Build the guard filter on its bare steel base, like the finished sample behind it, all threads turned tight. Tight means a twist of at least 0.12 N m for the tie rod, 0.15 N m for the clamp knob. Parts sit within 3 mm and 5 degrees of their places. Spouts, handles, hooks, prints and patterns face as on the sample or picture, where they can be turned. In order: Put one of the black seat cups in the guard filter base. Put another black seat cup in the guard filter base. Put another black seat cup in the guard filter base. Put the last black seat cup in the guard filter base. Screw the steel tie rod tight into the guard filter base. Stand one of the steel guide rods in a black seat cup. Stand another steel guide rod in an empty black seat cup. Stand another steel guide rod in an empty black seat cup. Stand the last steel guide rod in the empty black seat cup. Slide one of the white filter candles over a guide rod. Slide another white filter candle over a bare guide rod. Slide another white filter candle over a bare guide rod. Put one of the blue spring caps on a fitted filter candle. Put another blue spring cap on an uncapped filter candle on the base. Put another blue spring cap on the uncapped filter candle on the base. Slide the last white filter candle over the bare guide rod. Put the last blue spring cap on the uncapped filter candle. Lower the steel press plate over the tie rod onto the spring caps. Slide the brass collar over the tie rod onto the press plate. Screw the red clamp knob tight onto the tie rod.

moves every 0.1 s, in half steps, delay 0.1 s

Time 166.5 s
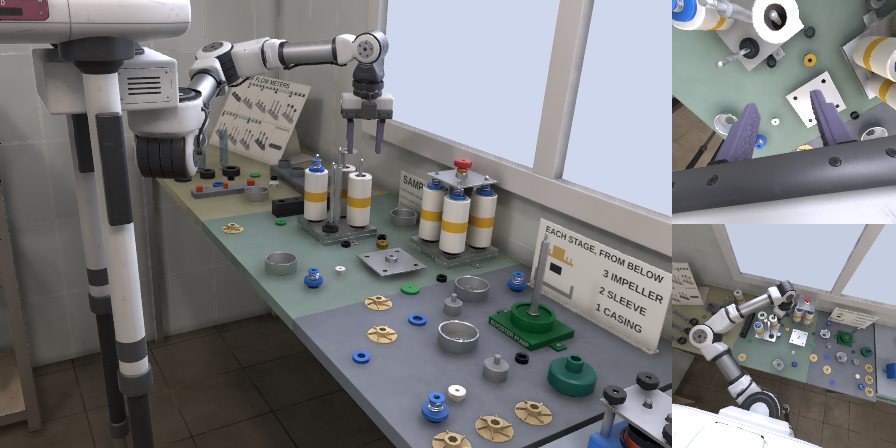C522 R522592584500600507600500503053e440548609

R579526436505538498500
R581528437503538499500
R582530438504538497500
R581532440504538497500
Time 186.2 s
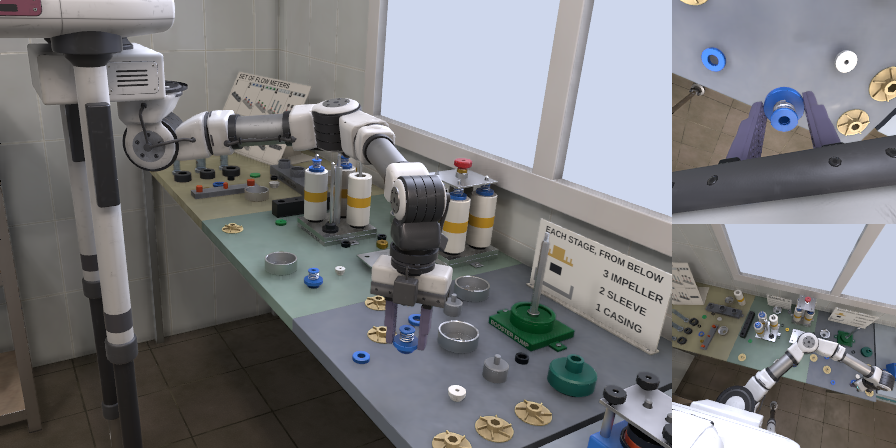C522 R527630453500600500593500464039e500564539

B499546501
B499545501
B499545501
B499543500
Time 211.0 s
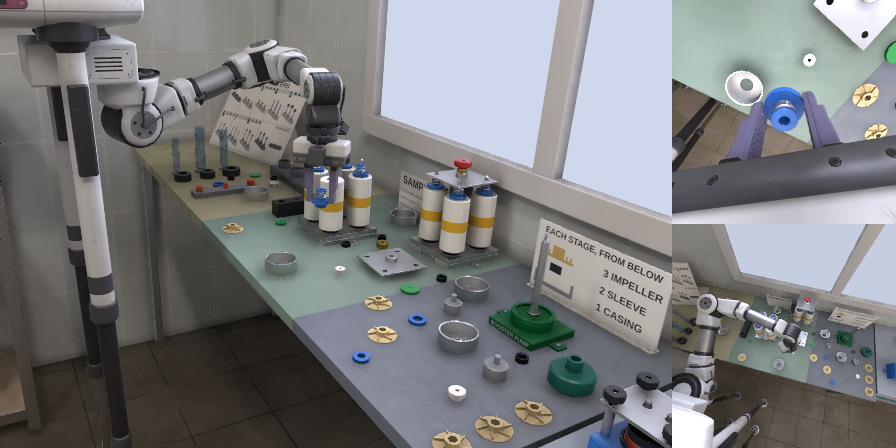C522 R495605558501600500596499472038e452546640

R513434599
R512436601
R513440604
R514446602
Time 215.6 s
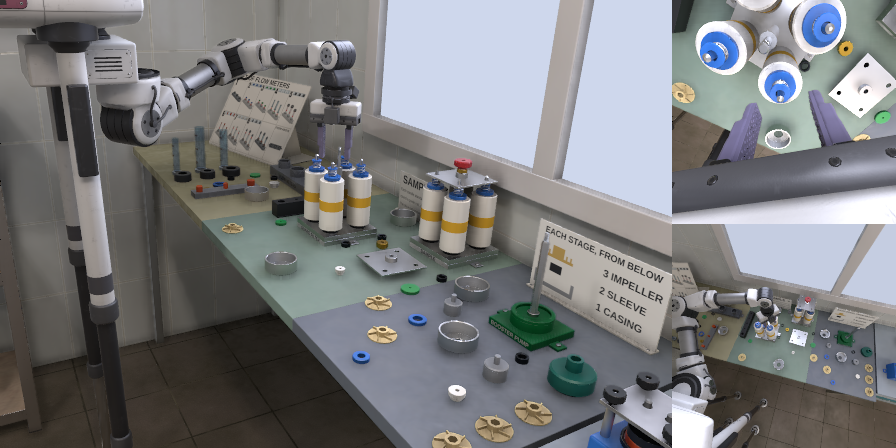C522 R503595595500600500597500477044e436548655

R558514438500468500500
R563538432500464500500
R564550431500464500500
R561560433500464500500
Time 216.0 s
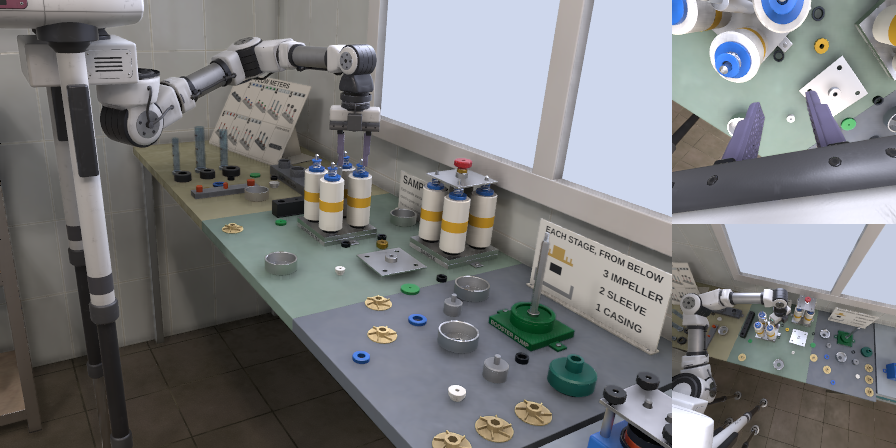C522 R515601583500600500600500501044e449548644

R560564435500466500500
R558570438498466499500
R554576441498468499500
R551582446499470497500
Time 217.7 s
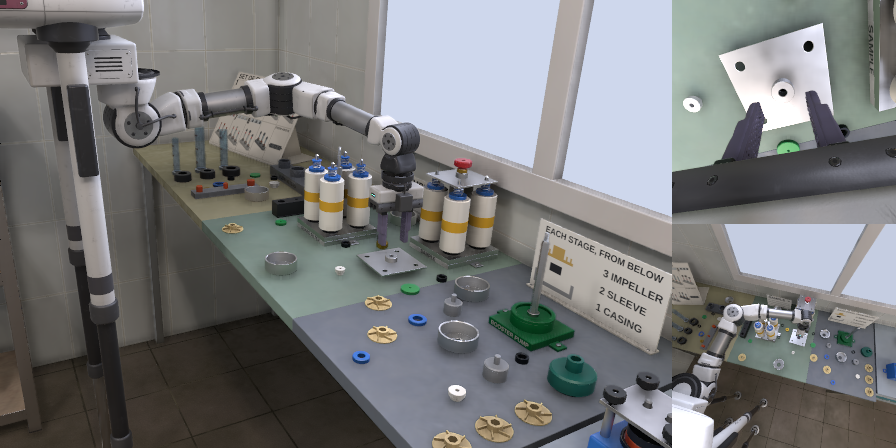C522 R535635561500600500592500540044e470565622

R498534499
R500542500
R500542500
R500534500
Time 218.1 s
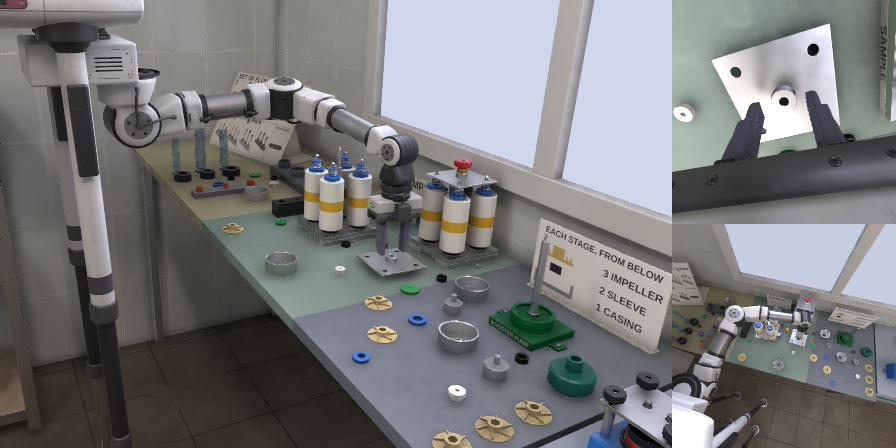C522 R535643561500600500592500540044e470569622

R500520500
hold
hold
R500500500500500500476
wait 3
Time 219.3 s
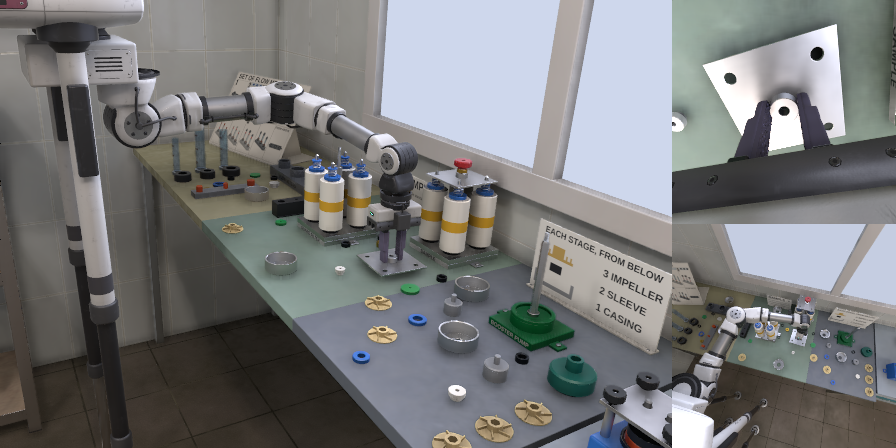C522 R535645561500600500592500540028e470570622

R500458500
R500432500
R497418501
R494412506
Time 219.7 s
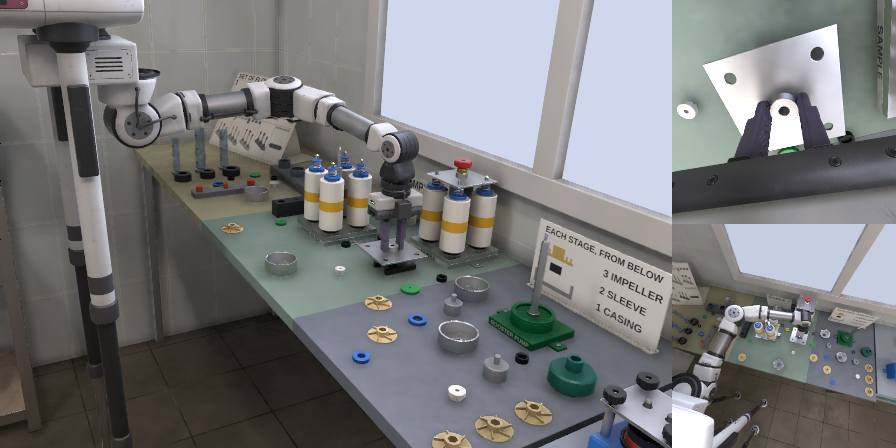C522 R535635561500600500592500540028e469565623

R490414517
R484410528500498500500
R480402535
R474400543
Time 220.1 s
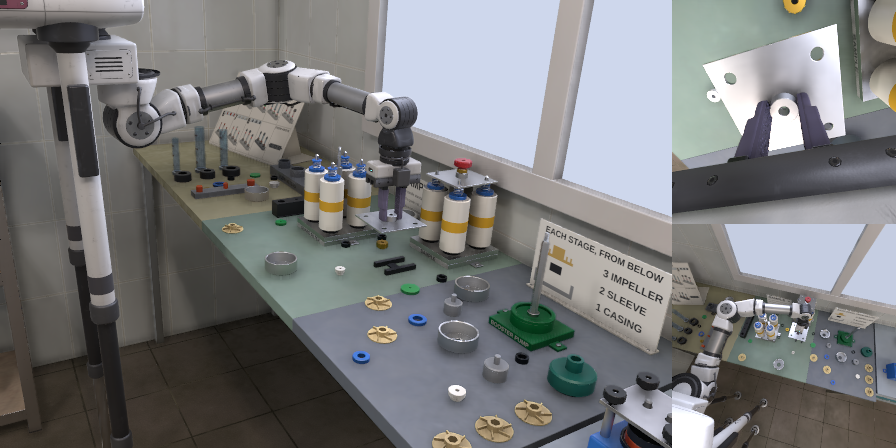C522 R532617565500600500591500541028e465555627

R470404550
R466410557500498500500
R463416562
R458424570500498500500
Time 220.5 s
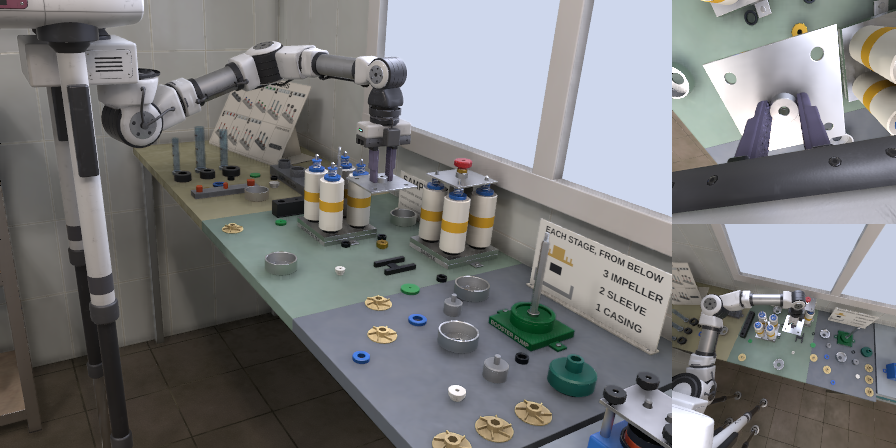C522 R525599576501600500591500541028e456546635

R453430575500498500500
R452440581
R450450584502498501500
R447464590501496503500
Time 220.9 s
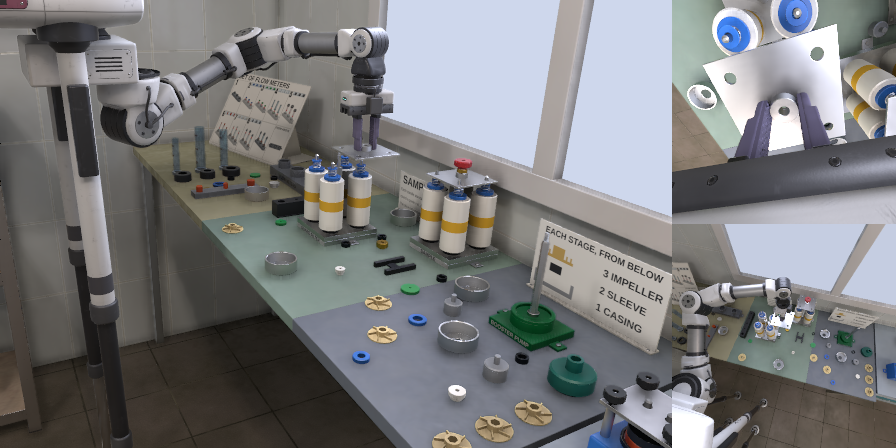C522 R516587592501600500591499542028e444540646

R447476590
R452494581500496500500
R461508565
R472516546
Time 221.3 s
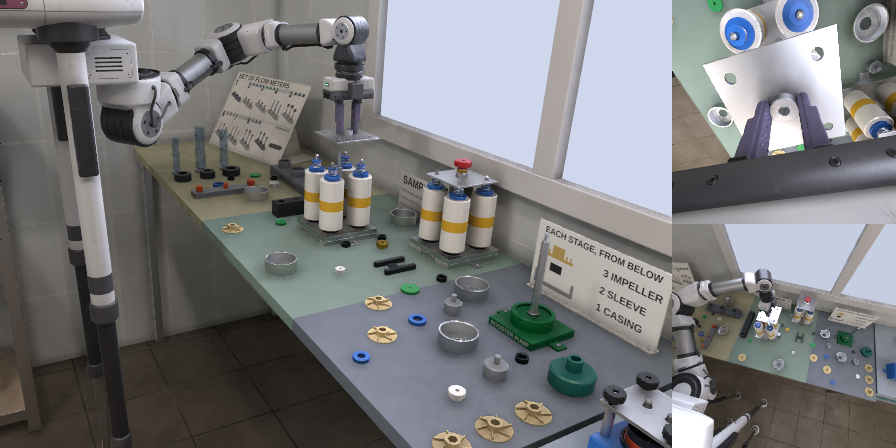C522 R506585608500600500589500545028e430540655

R482516529
R492510514
hold
hold
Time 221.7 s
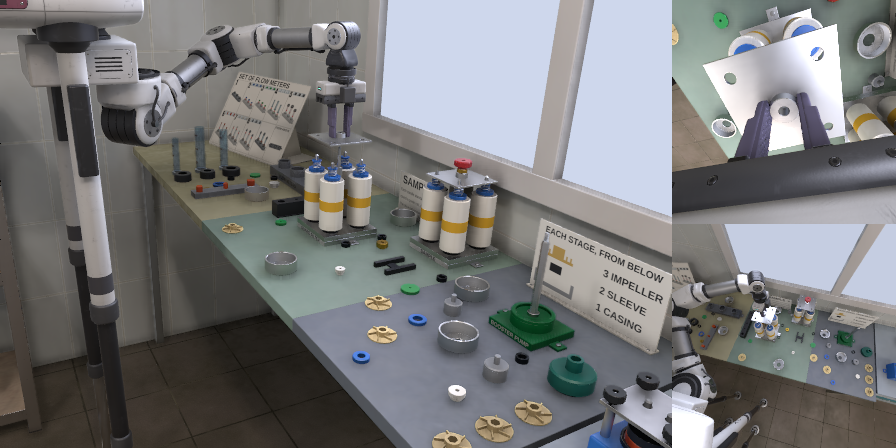C522 R504588612500600500590500545028e427542658

hold
R499510497
R499522497
R501528498
R500522500
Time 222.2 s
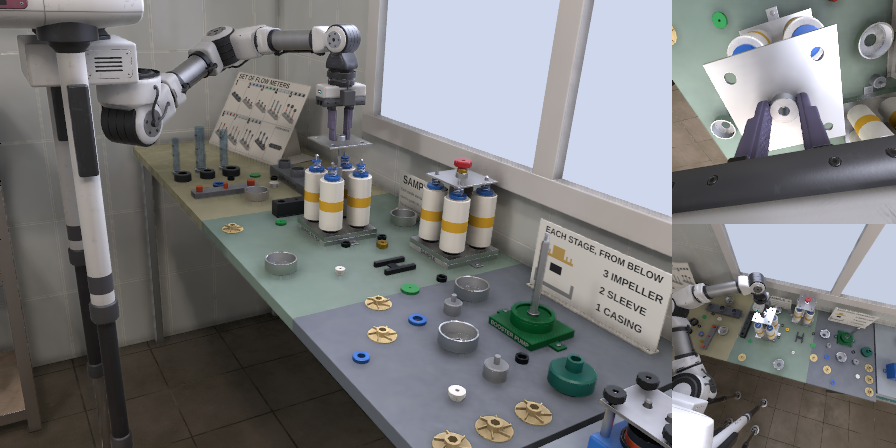C522 R504591612500600500590500545028e427543658

R500520500
R500520500500502500500
R500522500
R498520499
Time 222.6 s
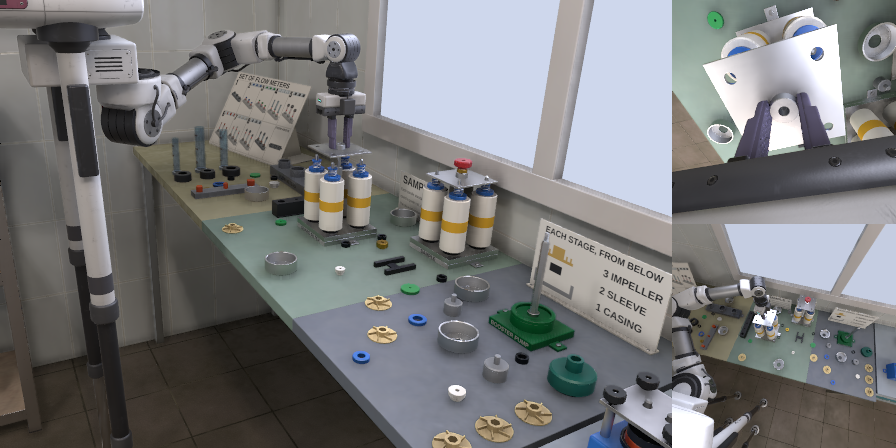C522 R504596612500600500590500544028e427546659

R500518500
R500518500
R500518500
R498514499
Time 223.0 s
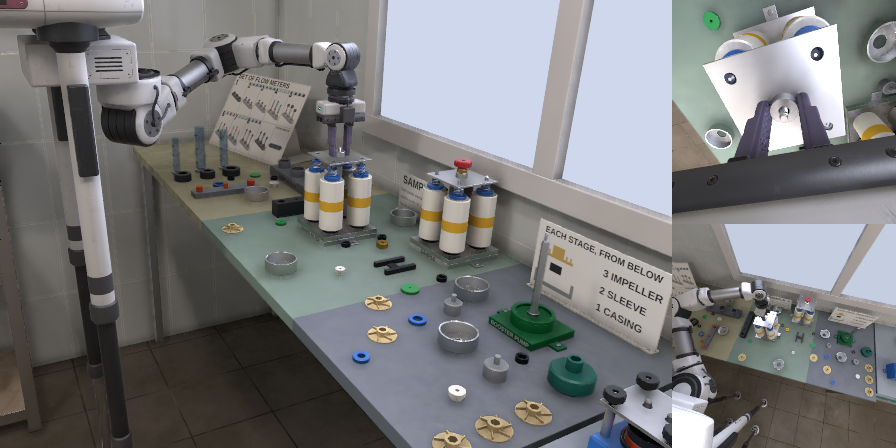C522 R504601612500600500590500544028e428548660

R500506500
R500500500
hold
hold
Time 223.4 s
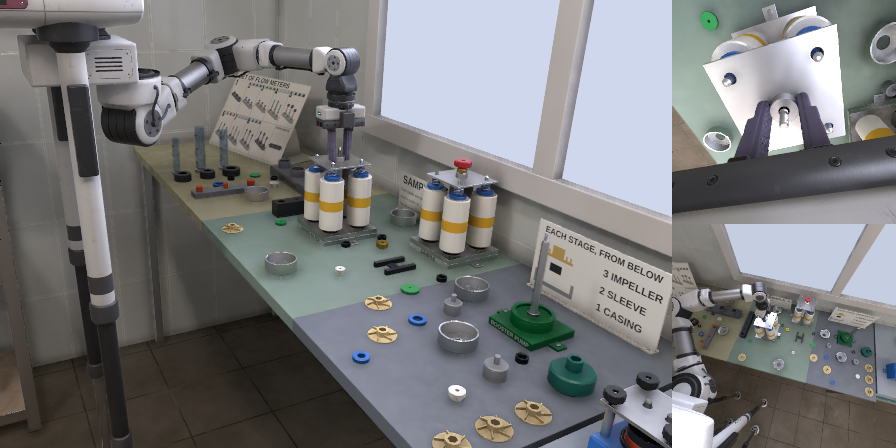C522 R504602612500600500590500544028e428548660

R500500500500500500510
hold
hold
hold
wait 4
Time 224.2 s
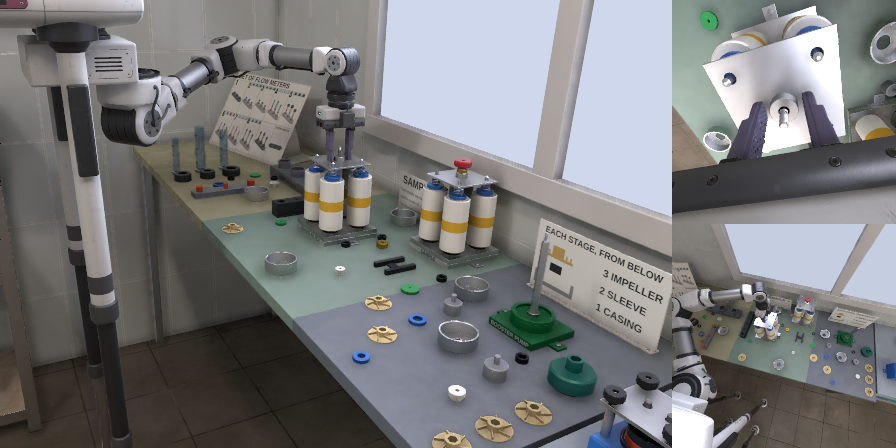C522 R504602612500600500590500544038e428548660

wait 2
R498482499
R498464499500500500497
R500444500
R496438503
R477444517
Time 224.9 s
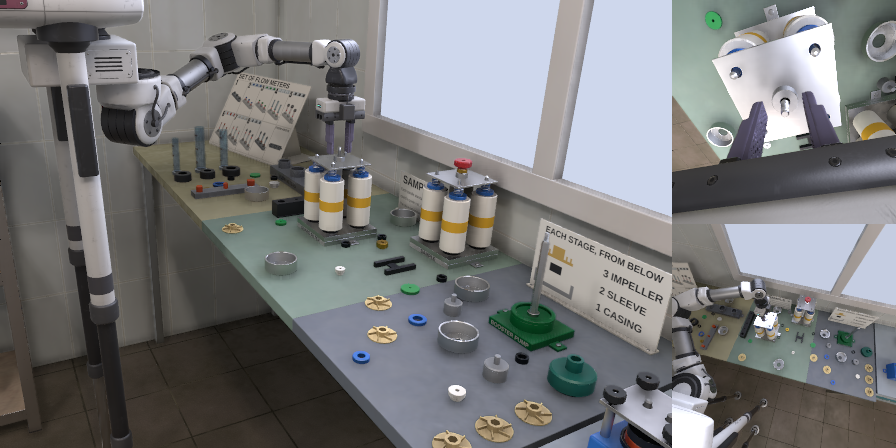C522 R504595612500600500590500544038e427544659

R452460537500498500500
R426482557
R412498567
R405512571
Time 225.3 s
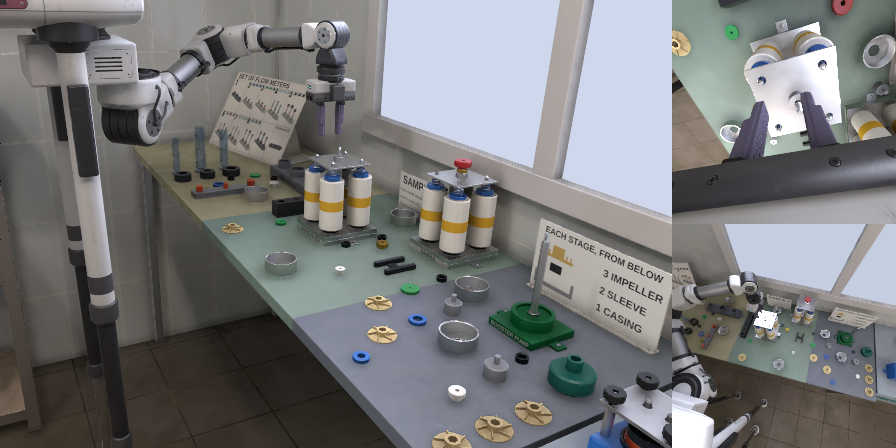C522 R493588620500600500590500545035e412543664

R405518571
R407524572500498500500
R407528572
R407532572
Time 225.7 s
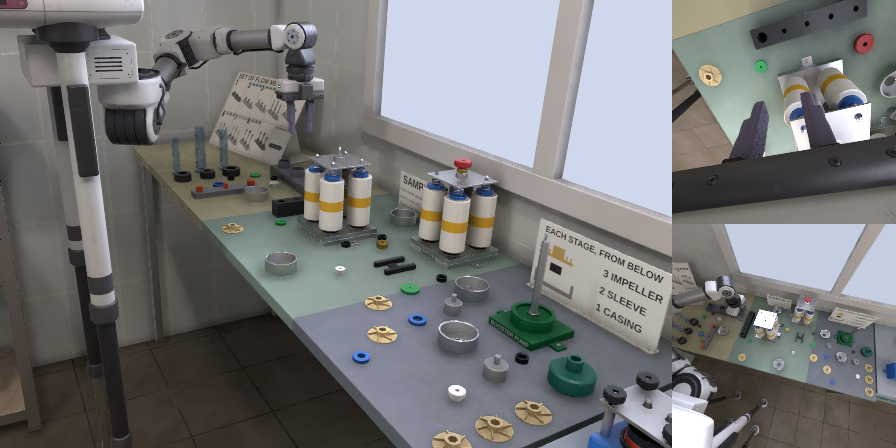C522 R474592634501600500589499545035e389549669

R408534570
R411536569501498503500
R411538569
R409540568
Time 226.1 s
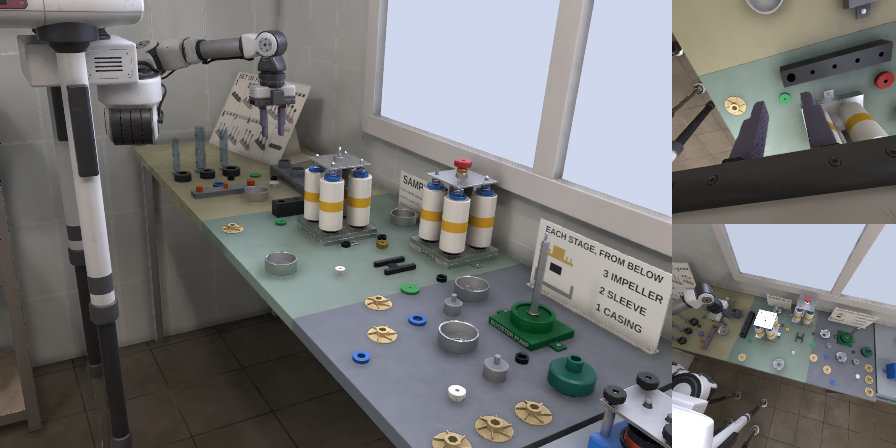C522 R456599648500600500589500546035e367557669

R409542568
R411546569500498500500
R412548567
R413550566
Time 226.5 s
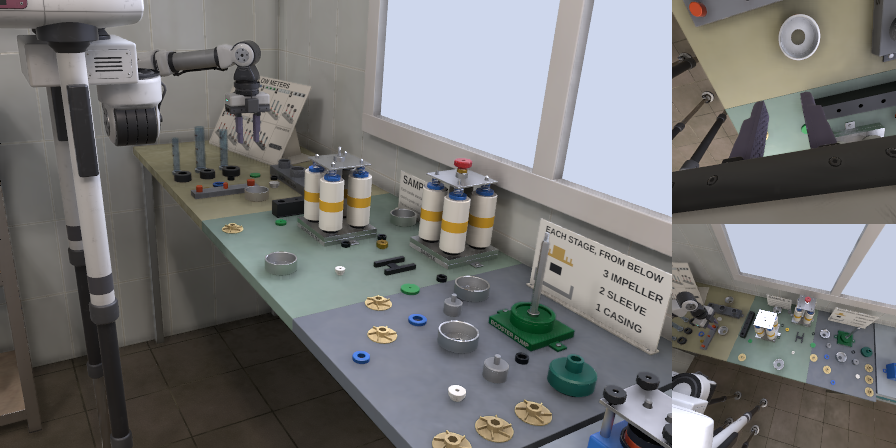C522 R438607662501600500588500547035e347566663

R414552564
R416556563502498501500
R417562561
R421570559
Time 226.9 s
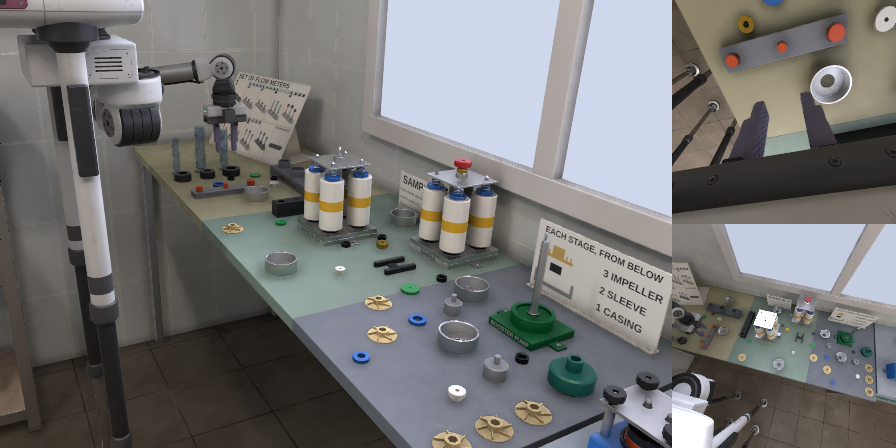C522 R421618674501600500588500547035e332575654

R428574554
R448576540
R470572525
R487558511
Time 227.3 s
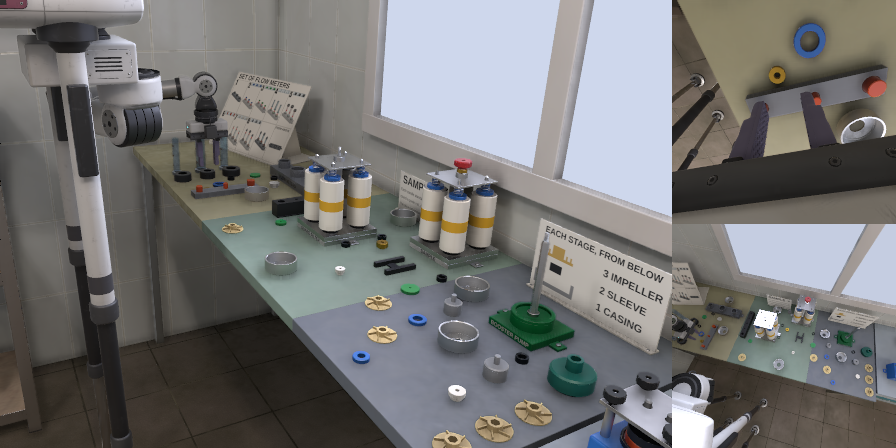C522 R408633684501600500588500547035e325583647

R495540504
R500520500
hold
R501500498
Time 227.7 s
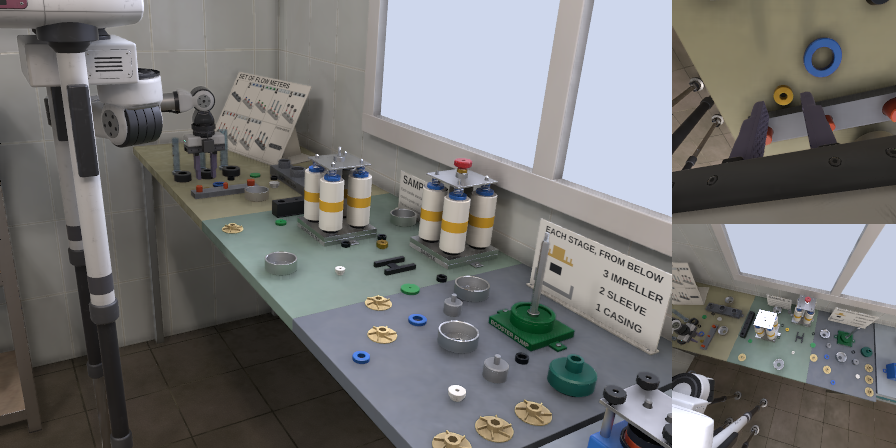C522 R407640685500600500588500547035e325585647

hold
hold
R500524496
R499548493
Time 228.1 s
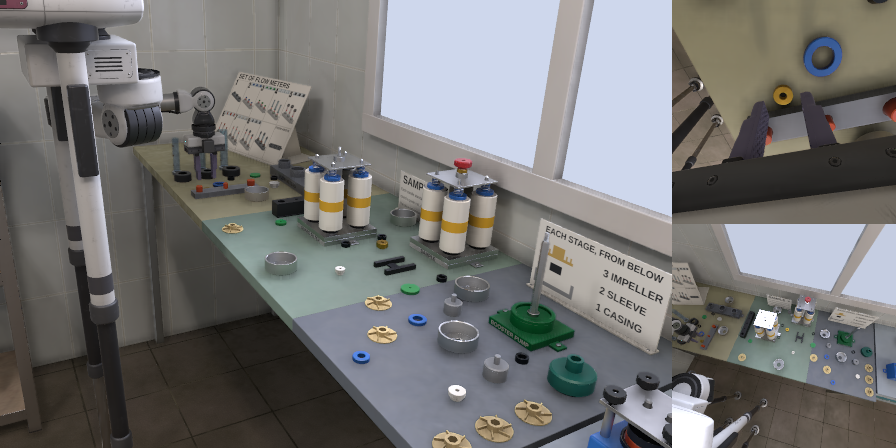C522 R407641684501600500588500547035e325586647

R499552493
R499534497
R501516498
R500506500
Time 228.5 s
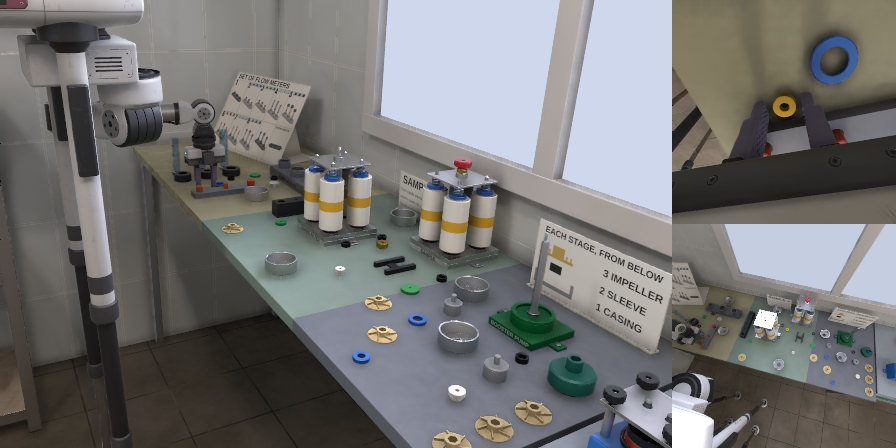C522 R407649683501600500588500547035e325589646

hold
R500500500500500500485
hold
hold
hold
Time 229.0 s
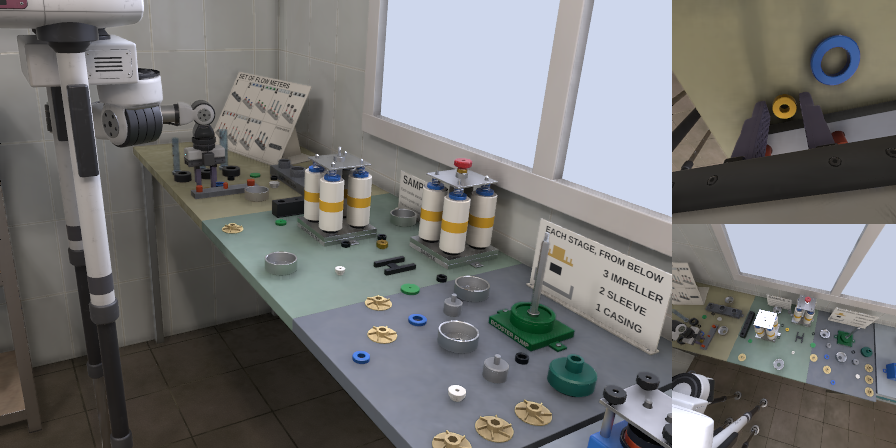C522 R407649683501600500588500547023e325589646

hold
hold
R500486500500500500496
R500472500
R500456500
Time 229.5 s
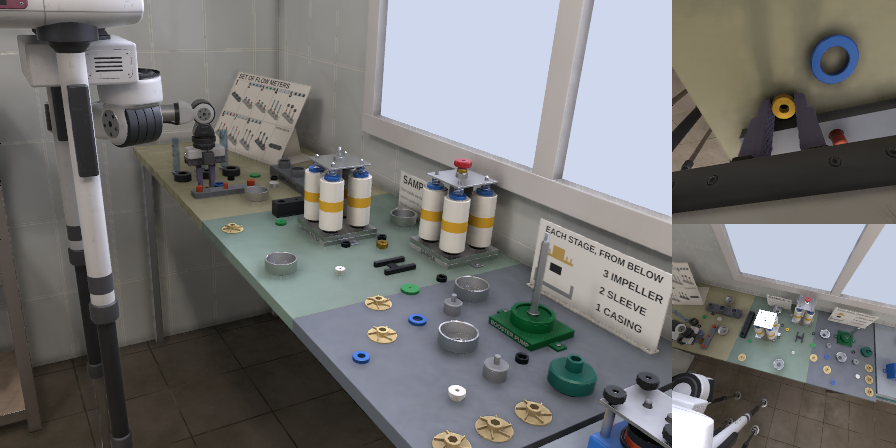C522 R407647683501600500588500547023e325588646

R500450500
R500440500
R504434497500498500500
R523428483499488502500e515472518
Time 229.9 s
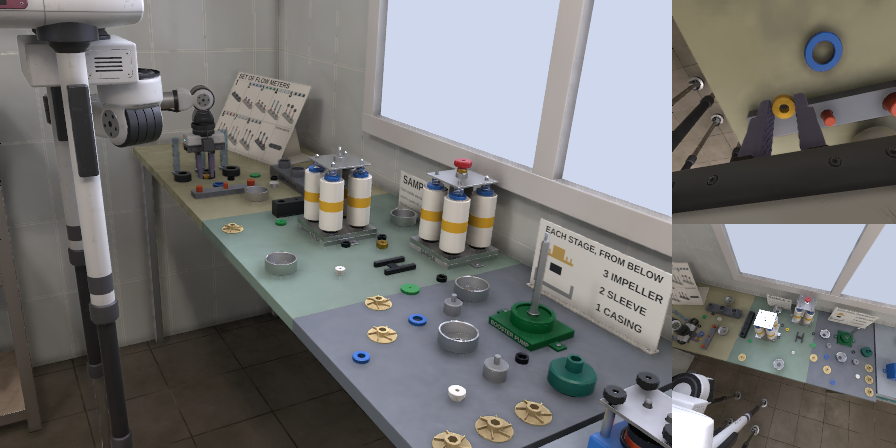C522 R407635683500600500588500548023e325582647

R546428466499476502500e525470528
R566434452500468500500
R572440446500462500500
R575444444498460499500
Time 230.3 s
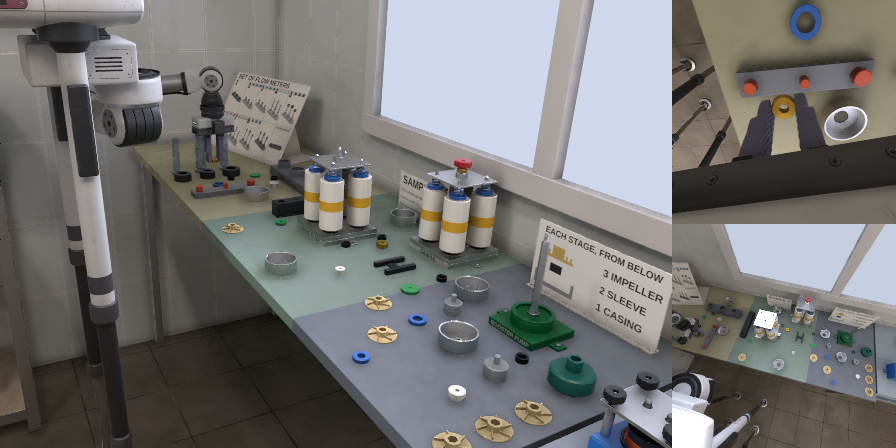C522 R419622675500600501576500564023e332575653

R575448444498460499500
R577452445498462499500
R577456445498460499500
R575458444498460499500
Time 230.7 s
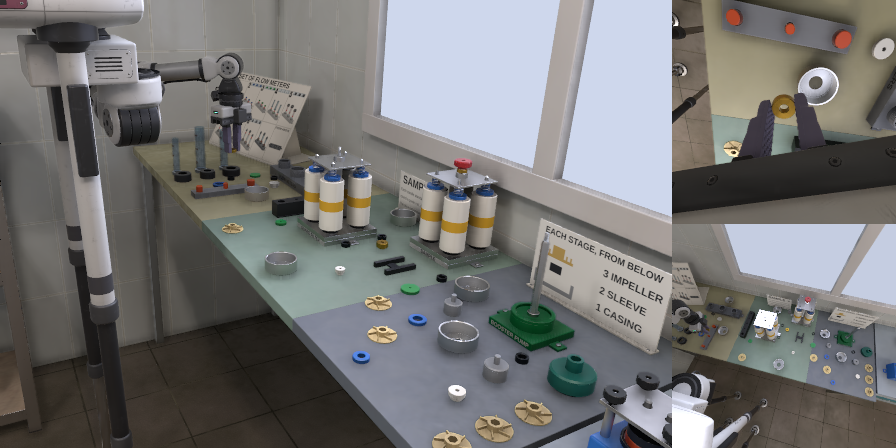C522 R434612664500600500556500583023e345566662

R576458442498460499500
R576458442500460500500
R577460445500460500500
R577462445498460499500
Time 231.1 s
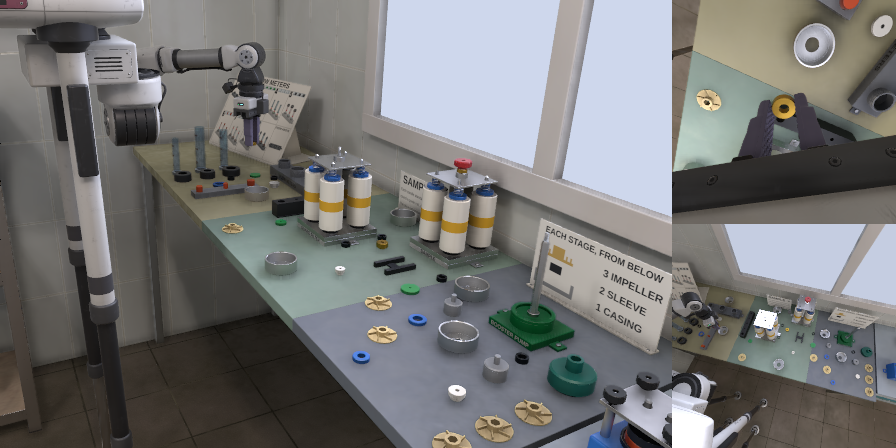C522 R449604652500600500531500595023e361556667

R575464444498460499500
R575464444500460500500
R575464444500462500500
R575466444498462499500
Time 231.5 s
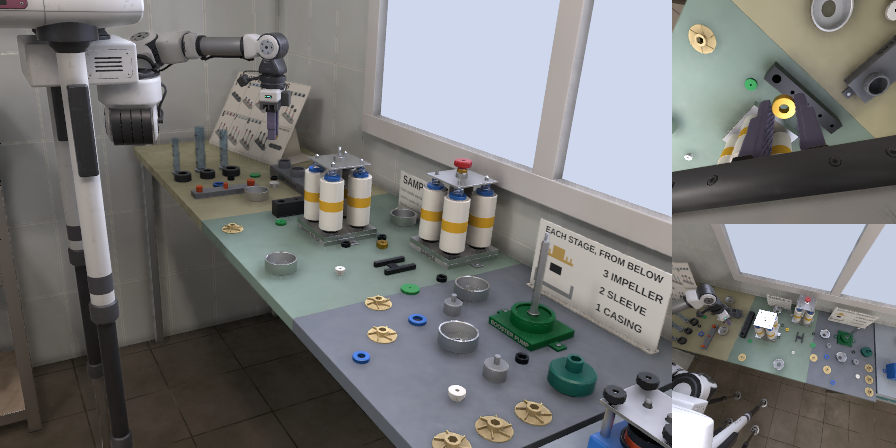C522 R464596641499600500504500600023e379546668

R575468444498460499500e592486499
R575468444500460500500e596492497
R577470445500460500500e594486488
R577472445501460498500e596490485
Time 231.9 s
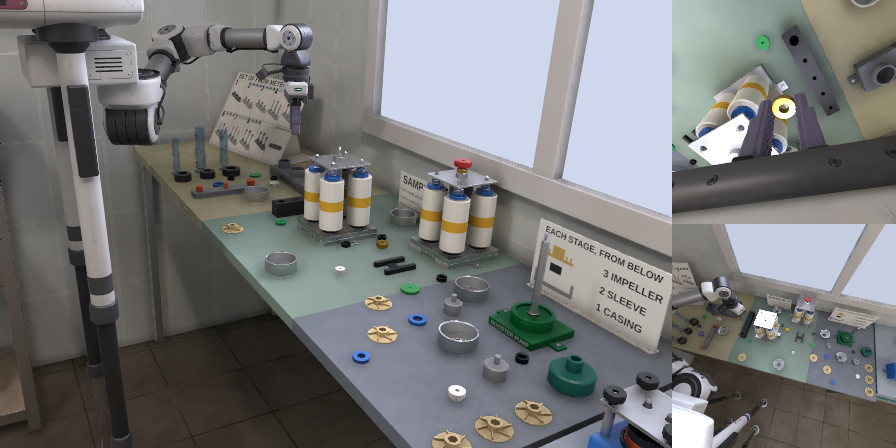C522 R480590630499600500477500597023e398541666

R575474444501460498500e593494481
R575478444498462499500e588488474
R573480447500462500500e589500472
R564486451500466500500e579506473
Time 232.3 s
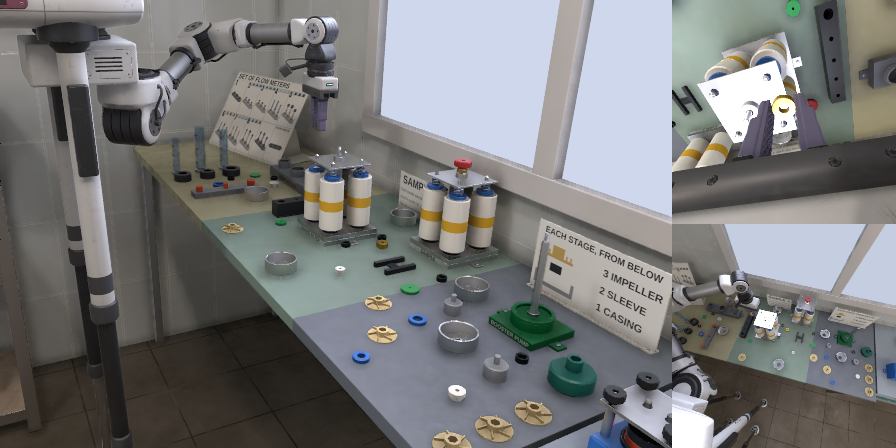C522 R495585619500600500452500587023e416540662

R553494459500472500500e562502475
R539504471500480500500
R527508481501486498500
R512508491
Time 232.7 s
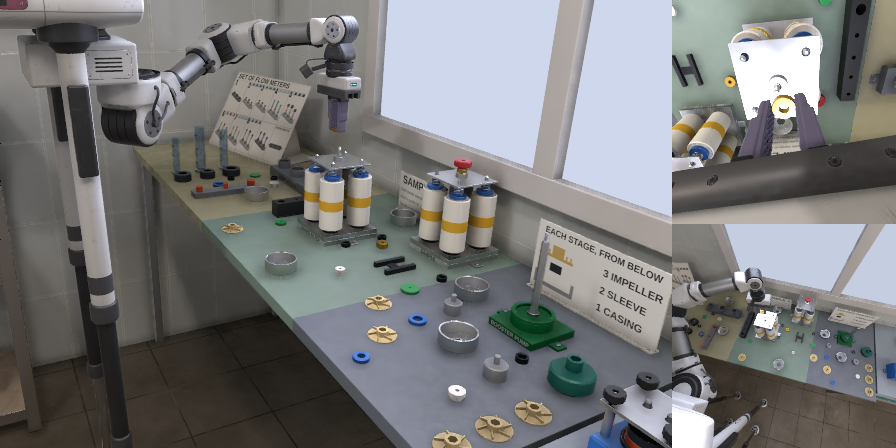C522 R503585612500600500439500579023e426540657

R504504497
R500500500498500499500
hold
hold
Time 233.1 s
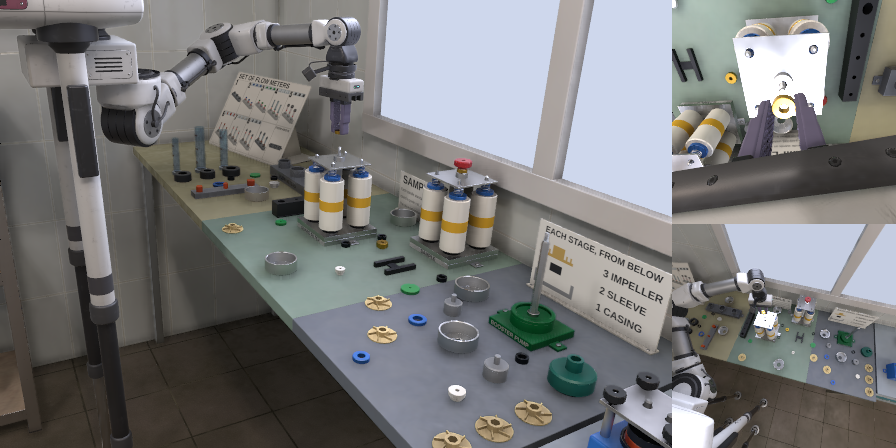C522 R504586612500600500438500578023e427540657

R500510500
R501520498
R501532498
R501538498
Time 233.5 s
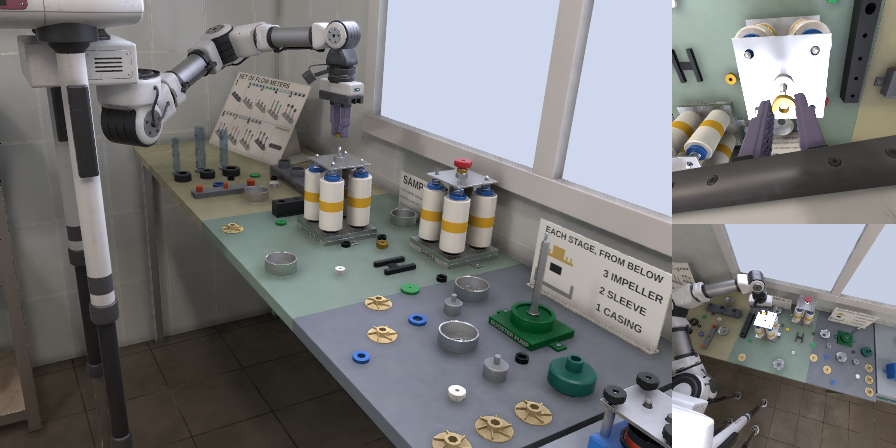C522 R504589612500600500438500578023e427542658

R501538498
R500530500
R500524500
R500524500
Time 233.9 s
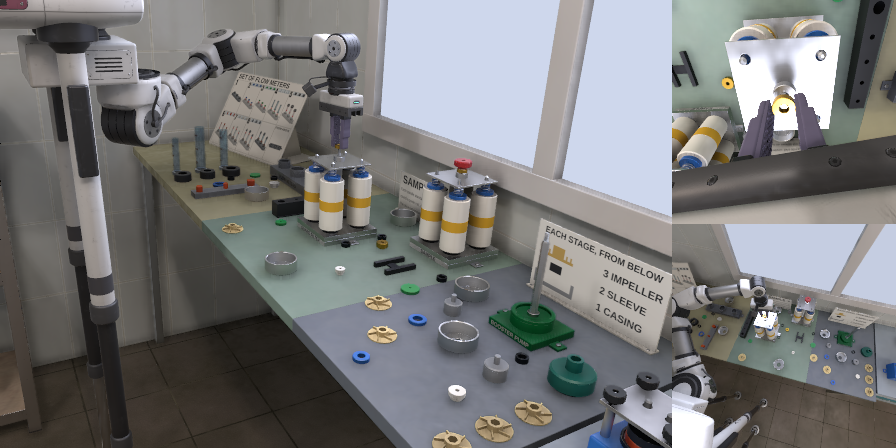C522 R504595611500600500438500578023e427544659

R500522500
R500520500
R500512500
hold
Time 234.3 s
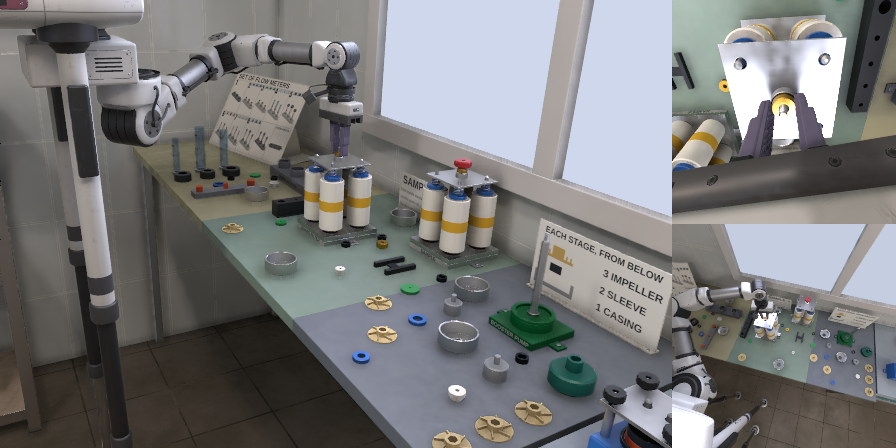C522 R504599611500600500438500578023e427546659

hold
R500500500502500501511
hold
hold
hold
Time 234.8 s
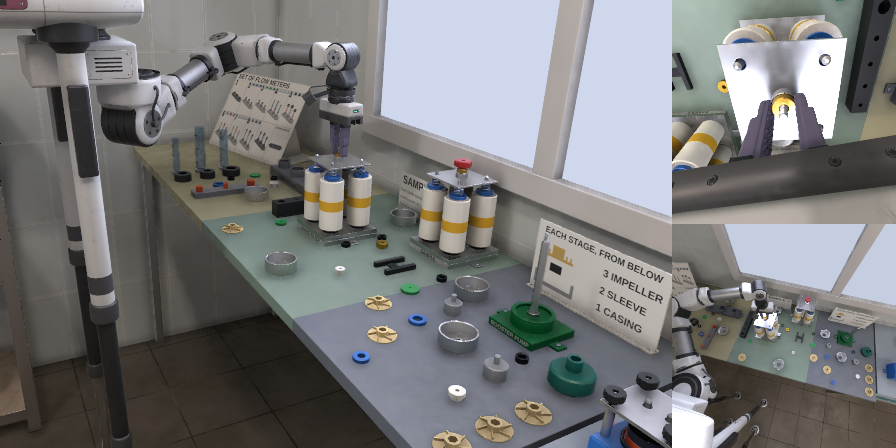C522 R504599611500600501438500578023e428546659

hold
hold
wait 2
R500482500
R502462501498498499519
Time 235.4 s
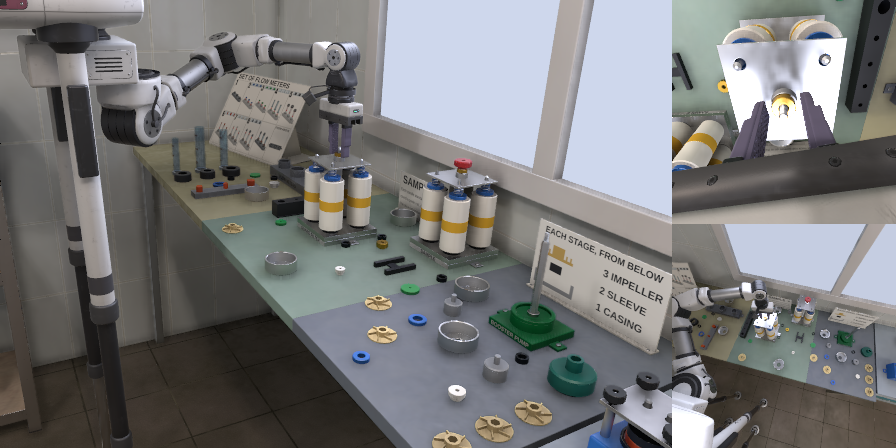C522 R504598611500600501438500578034e428545659

R505450512498490499500
R510454524500480500500
R516468537499470502500
R519482540499466502500
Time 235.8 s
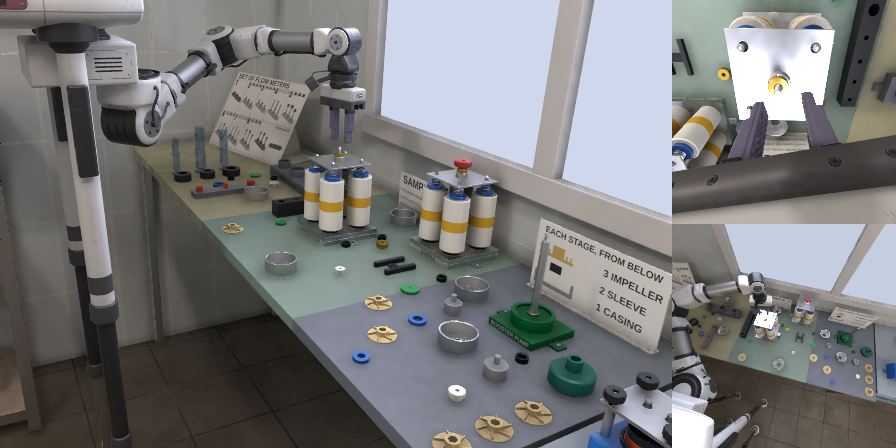C522 R506590615500600500429500570051e427541658

R521496544500464500500
R521504544500462500500
R521510544500462500500
R519518543500464500500
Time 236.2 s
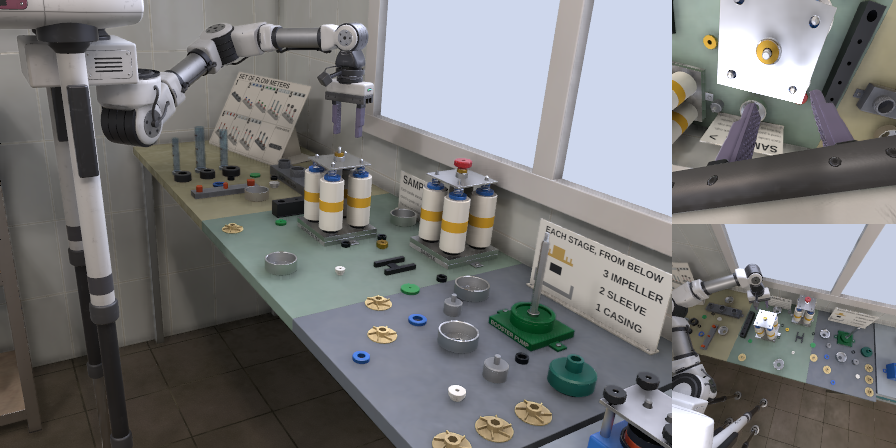C522 R510590624500600499413500549053e426541657

R519524543501464498500
R518530545500464500500
R521538544500462500500
R519546543502462501500
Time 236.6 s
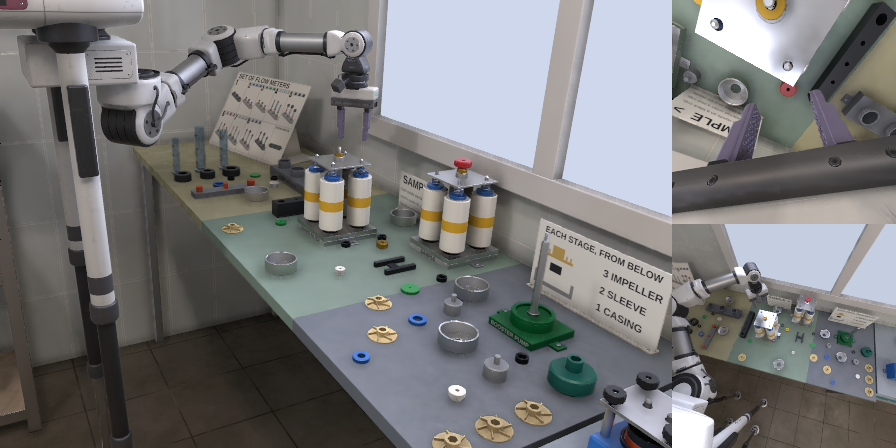C522 R514596633500600499403500526053e427543658

R519556543502464501500
R519564543500464500500
R520578541500466500500
R520592539501468498500
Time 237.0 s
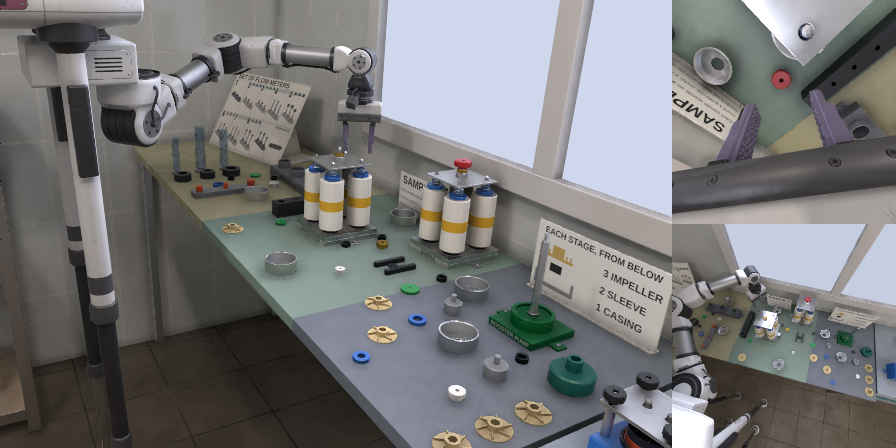C522 R518608642499600500400499500053e430548659

R515602531501474498500
R510602524500480500500
R506592515500488500500
R503576506e505544507
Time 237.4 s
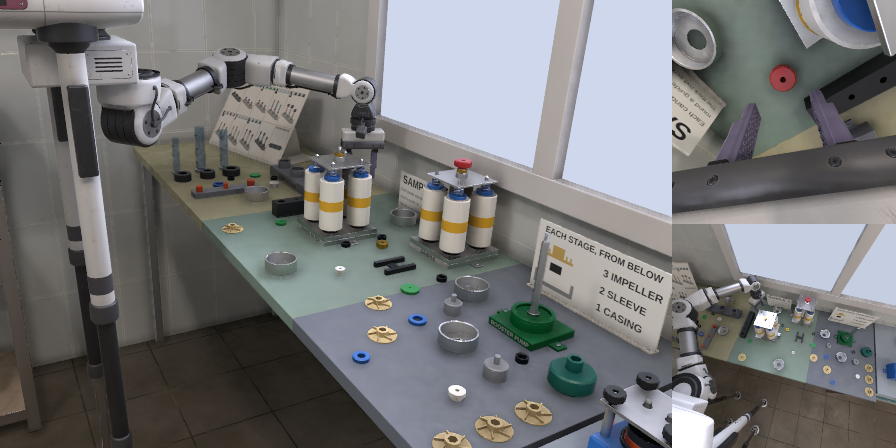C522 R520628647499600500401499486053e432558661

R502556501501498498500
R500538500
R500520500
hold
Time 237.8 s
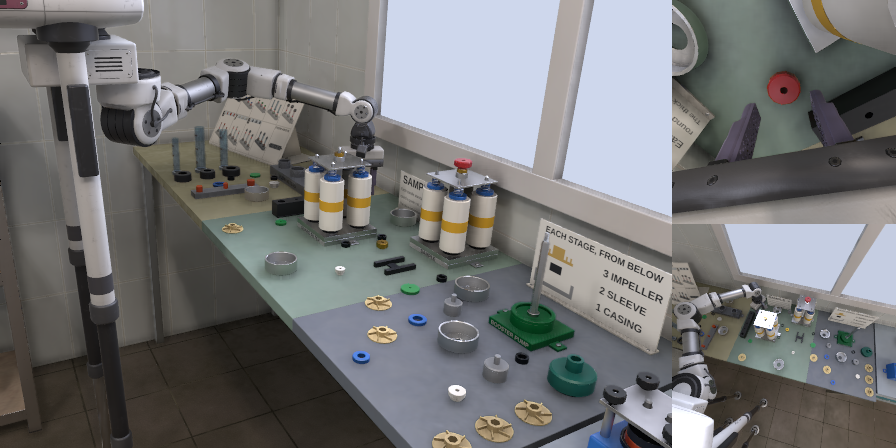C522 R520637647500600500401500485053e432563661

hold
hold
R500510500
R501520498
R501534498
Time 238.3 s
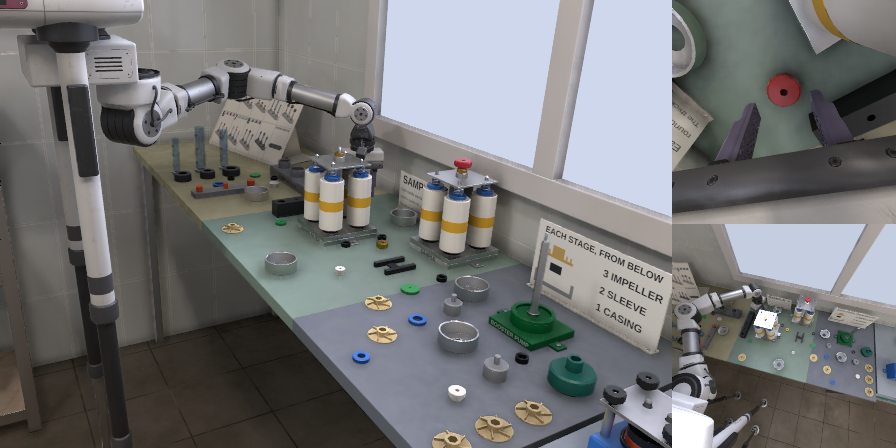C522 R520639647500600500401500485053e433564661

R500542500
R498546499
R500538500
R500524500
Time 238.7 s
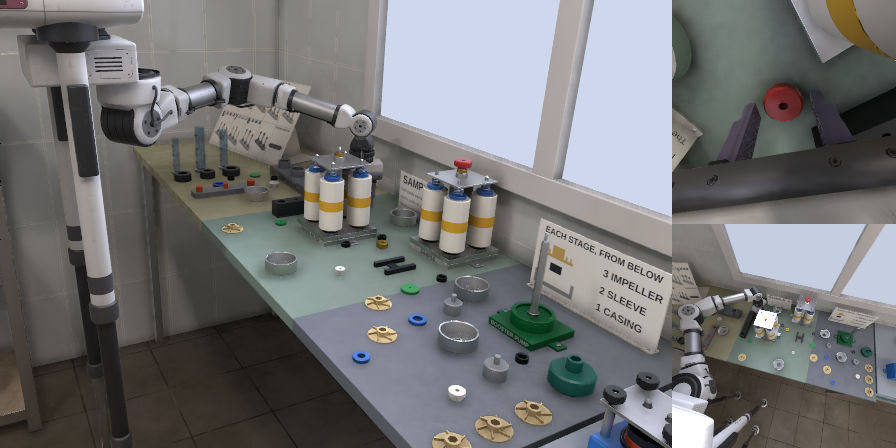C522 R521647646500600500401500485053e434568661

hold
hold
R500498500500500500483
hold
hold
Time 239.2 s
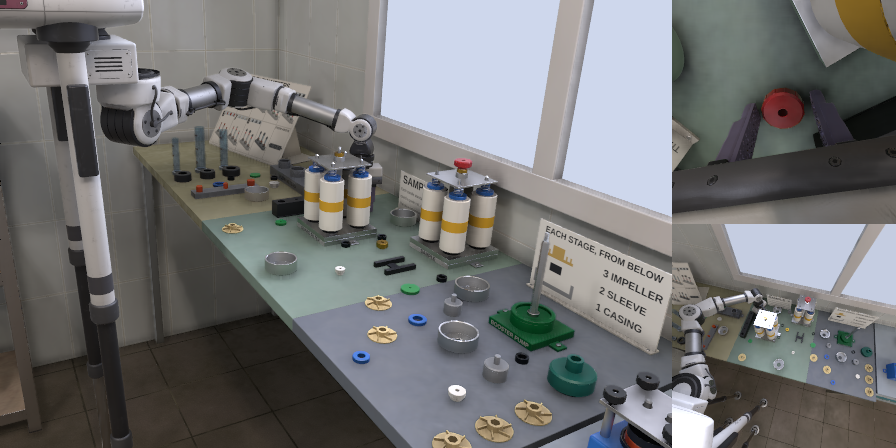C522 R520648647500600500401500485053e434568661

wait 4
R500500500500500500496
hold
hold
R500486500
R500472500
